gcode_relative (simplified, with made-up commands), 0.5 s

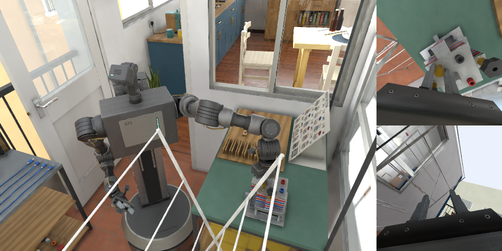R 344 -174 785, 81 19 56, -31 -67 68, 50. L 573 425 951, 0 0 -100, -6 100 0, 24. Base. Camera 1220 -90 1862, -77 23 -59, 33 94 -6

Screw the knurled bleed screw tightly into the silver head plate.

T2 G91 G1 X0.2 Y0.1 Z0.8 A0.0 B0.0 C0.0 S38.4
